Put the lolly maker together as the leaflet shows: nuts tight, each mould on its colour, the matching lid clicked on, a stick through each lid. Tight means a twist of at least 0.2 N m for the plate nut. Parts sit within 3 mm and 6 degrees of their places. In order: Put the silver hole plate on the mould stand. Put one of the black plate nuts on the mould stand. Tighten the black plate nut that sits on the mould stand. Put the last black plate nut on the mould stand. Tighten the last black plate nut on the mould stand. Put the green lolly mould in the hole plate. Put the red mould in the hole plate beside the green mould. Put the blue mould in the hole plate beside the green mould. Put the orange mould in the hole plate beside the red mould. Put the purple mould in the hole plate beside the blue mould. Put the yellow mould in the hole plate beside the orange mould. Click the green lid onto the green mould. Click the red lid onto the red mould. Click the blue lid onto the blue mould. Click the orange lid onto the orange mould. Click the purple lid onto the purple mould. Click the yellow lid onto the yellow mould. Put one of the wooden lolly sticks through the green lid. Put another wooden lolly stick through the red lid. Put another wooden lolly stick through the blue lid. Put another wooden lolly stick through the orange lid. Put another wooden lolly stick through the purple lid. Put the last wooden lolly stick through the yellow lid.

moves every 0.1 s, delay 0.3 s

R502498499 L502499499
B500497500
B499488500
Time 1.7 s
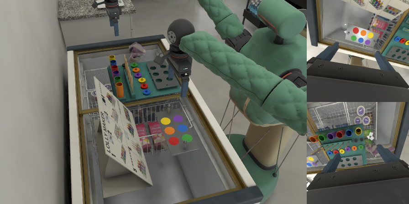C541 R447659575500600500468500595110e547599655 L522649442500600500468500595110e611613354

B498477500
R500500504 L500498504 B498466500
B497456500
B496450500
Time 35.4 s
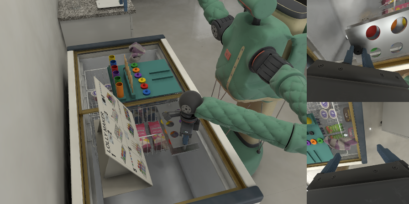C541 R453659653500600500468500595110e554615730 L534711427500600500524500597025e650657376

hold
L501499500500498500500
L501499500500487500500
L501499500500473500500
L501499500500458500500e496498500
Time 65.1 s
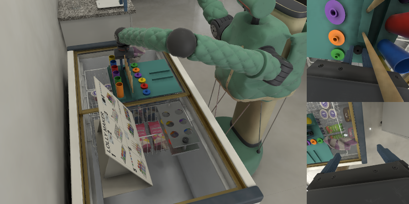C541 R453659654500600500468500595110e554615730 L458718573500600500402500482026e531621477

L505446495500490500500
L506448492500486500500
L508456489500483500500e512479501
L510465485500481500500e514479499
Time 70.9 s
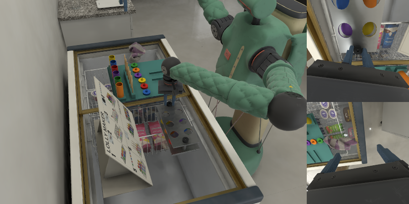C541 R453659654500600500468500595110e554615730 L519710483500600500402500520026e603633390

L502500498500554500500e495510498
L502500498500554500500
L501500499500554500500e495510498
L501500499500553500500
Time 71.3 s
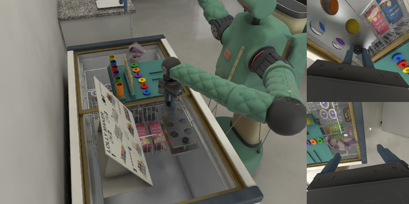C541 R453659654500600500468500595110e554615730 L520710483500600500443500582026e603637389

L501500499500552500500e496509498
L501500498500551500500
L501500498500544500500e496508499
L501500499500531500500
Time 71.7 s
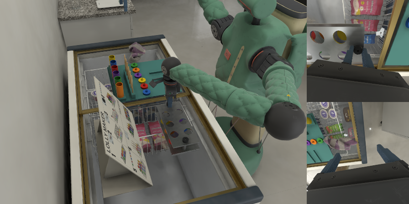C541 R453659654500600500468500595110e554615730 L520710483500600500505500600026e602640388

L501500499500518500500
hold
hold
hold
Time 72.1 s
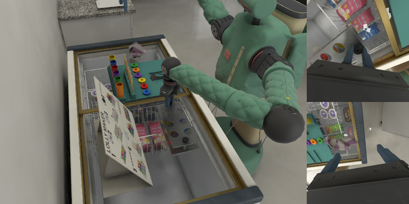C541 R453659654500600500468500595110e554615730 L520710482500600500558500581026e602643388

L501500499500500500510
hold
hold
hold
L502498499500493500500
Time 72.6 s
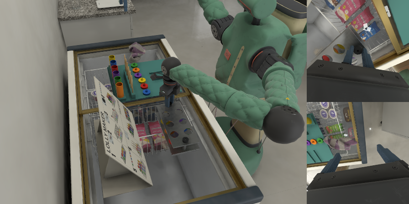C541 R453659654500600500468500595110e554615730 L520710482500600500559500581031e602643388

L502498499500480501500e498496502
L501498500500466501500
L501499500500454500500e497493503
L501499500501447500500
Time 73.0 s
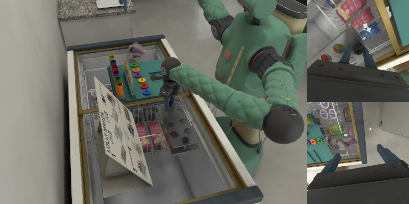C541 R453659654500600500468500595110e554615730 L520710482500600500549500587036e602642388

L501499499500446500500e498491503
L501499499500445500500
L501498500500444500500e497489504
L502499500500444500500
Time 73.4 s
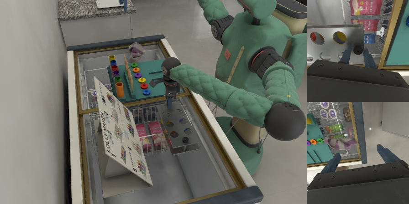C541 R453659654500600500468500595110e554615730 L520710482500600500481500598036e603639388

L501499500500445500500e498490504
L501500499500445500500
L501499499500445500500e498491504
L501498499500445500500e498488505
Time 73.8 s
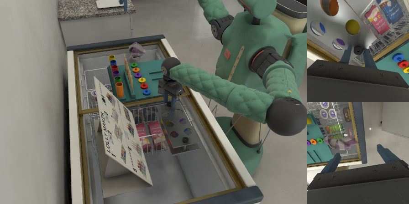C541 R453659654500600500468500595110e554615730 L520710482500600500416500555036e603635390

L501499500500445501500
L501499500500446501500e498489505
L502499500500446500500
L501498499500445500500e497488506
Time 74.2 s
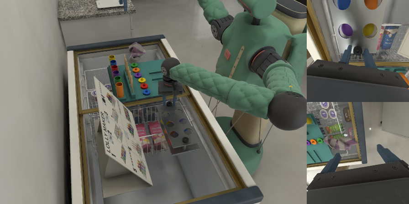C541 R453659654500600500468500595110e554615730 L519710482500600500401500488036e604631391

L501499500500445500500
L501499499500444500500e497486508
L501499500500444500500
L501498499500444500500e497485508
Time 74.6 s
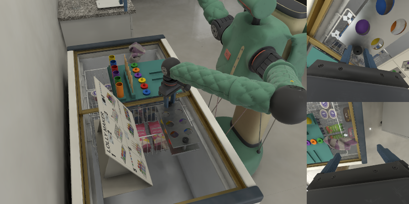C541 R453659654500600500468500595110e554615730 L519710482500600500446500416036e604625393

L502499499500446500500
L502499499500445500500e497485509
L502500500500446500500
L501498500500446500500e495483512
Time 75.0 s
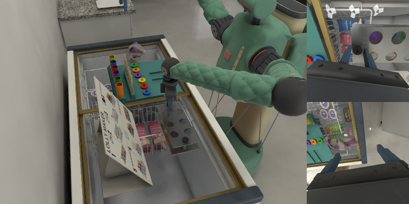C541 R453659654500600500468500595110e554615730 L519710482500600500513500401036e605621395

L501498500500445500500
L501498499500444500500e495482514
L501500499500445500500
L501499499500451500500e495491508
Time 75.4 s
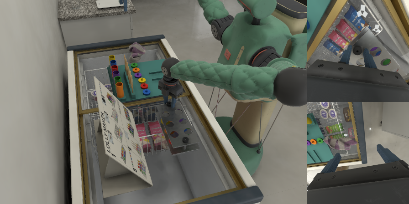C541 R453659654500600500468500595110e554615730 L519710482500600500585500447036e605612400

L501499500500461500500e493508497
L501499499500476500500e493517492
L501499499500489500500
hold
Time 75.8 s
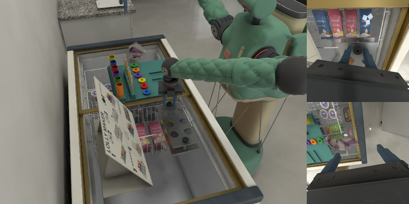C541 R453659654500600500468500595110e554615730 L520710483500600500599500514036e606608402

hold
L502499500500500500500
L501499499500500500464
L501499499
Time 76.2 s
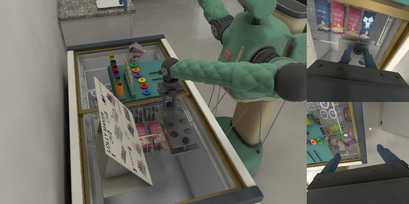C541 R453659654500600500468500595110e554615730 L519710482500600500597500523036e605611400

hold
hold
hold
hold
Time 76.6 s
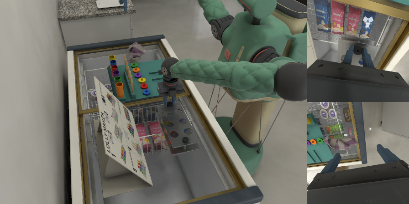C541 R453659654500600500468500595110e554615730 L519710482500600500597500523026e605611400

L501499499500507500500
L501499499500520500500
L501499500500532500500e493529486
L501499499500539500500
L501499499501543500500
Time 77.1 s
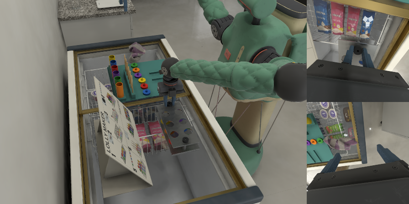C541 R453659654500600500468500595110e554615730 L519710482500600500599500516026e605611400

L501499500500548500500
L502499500500552501500e494516495
L502499500500555500500
L502499499500555500500e495514496
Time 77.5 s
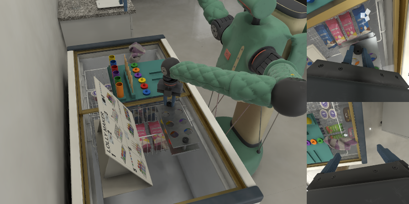C541 R453659654500600500468500595110e554615730 L519710482500600500588500453026e604622394

L502499499501556500500
L502499499500555500500e495514496
L502499499500554500500
L502499499500555500500e494511498
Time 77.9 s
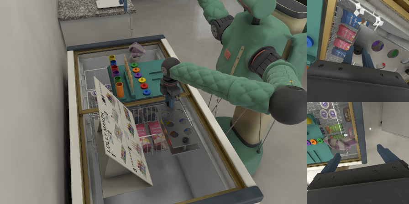C541 R453659654500600500468500595110e554615730 L519710483500600500528500404026e604628392

L502499499500555500500
L502499499500555500500e495513497
L502499498500555500500e495512498
L502499498500556500500
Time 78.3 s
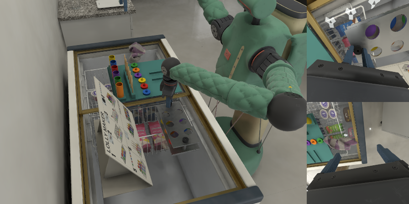C541 R453659654500600500468500595110e554615730 L519710483500600500452500412026e603633390

L502499498500555500500e495511498
L502500498500555500500
L502500498500554500500e494509500
L501500498500554500500
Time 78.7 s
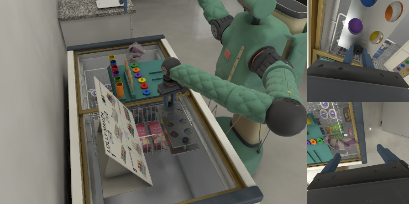C541 R453659654500600500468500595110e554615730 L519710483500600500404500473026e603638389

L501500498500554500500e494509500
L501500498500555500500
L501500498499555500500e495508499
L501500498500554500500
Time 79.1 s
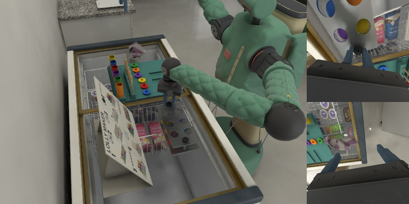C541 R453659654500600500468500595110e554615730 L520710483500600501408500539026e603640388

L501500498500554500500e495509499
L501500498500554501500
L501500498500555501500e495509500
L501500499500553501500
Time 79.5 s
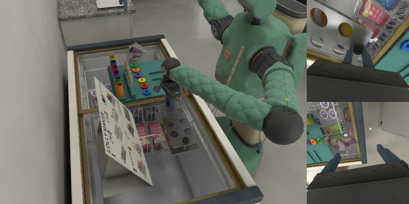C541 R453659654500600500468500595110e554615730 L520710483501600501472500596026e602645387

L501500499500545500500
L501500499500532500500e495504501
L501500499500517500500
hold
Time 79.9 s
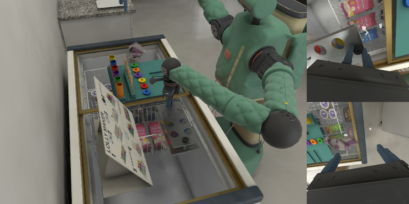C541 R453659654500600500468500595110e554615730 L520710482500600500544500590026e601649386

hold
hold
L501500499500500500510
hold
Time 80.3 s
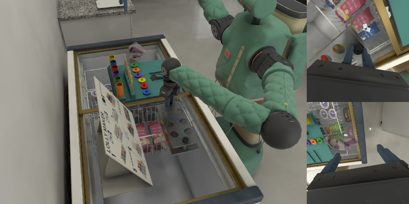C541 R453659654500600500468500595110e554615730 L520710482500600500557500582026e601648386

hold
hold
L501498500500492500500
L501498500500479500500
L501499500500465500500e497496502
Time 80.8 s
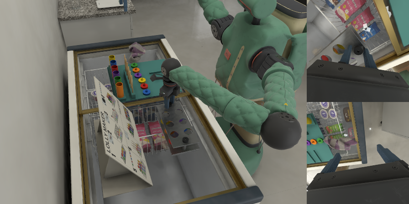C541 R453659654500600500468500595110e554615730 L520711482500600500557499582036e601648386

L501499500500453500500
L502499500500445500500e498492503
L502499499500443500500
L501498499500443500500e498492503
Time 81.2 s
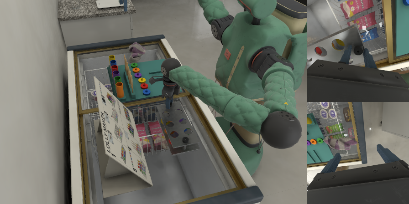C541 R453659654500600500468500595110e554615730 L519711482500600500516500599036e601647387

L501498499500443500500
L501498500500444500500e497492504
L501500500500444500500
L501499499500444500500e497491504
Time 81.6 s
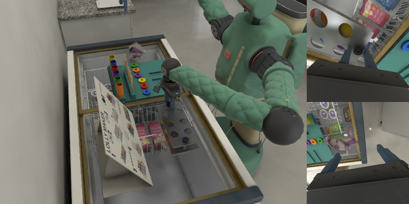C541 R453659654500600500468500595110e554615730 L519711482500600500446500584036e602644387

L501498499500443500500
L502498499500442500500e497490505
L502499500500443500500
L501499500500443500500e497490505
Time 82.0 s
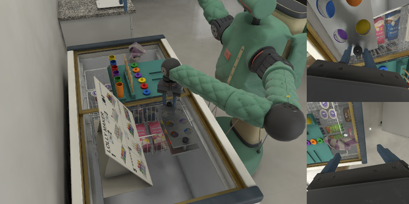C541 R453659654500600500468500595110e554615730 L519711482500600500400500509036e603639388

L501499500500444500500
L501498499499443500500e496490505
L501499499499443500500
L501498499500443500500e497488506
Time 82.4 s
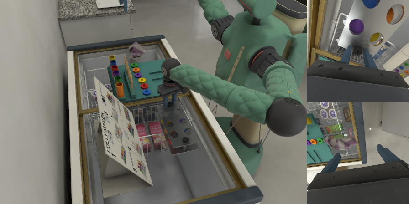C541 R453659654500600500468500595110e554615730 L519711482500600501425501434036e603635390

L502499500500443500500
L501498500500443501500e498488506
L501499500500443500500
L501499499500443500500e497487506
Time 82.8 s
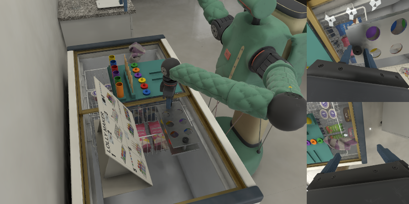C541 R453659654500600500468500595110e554615730 L519711482500600500487500401036e603632391

L501499499500443500500
L502499499500444500500e497486508
L501499500500442500500
L501498500500444500500
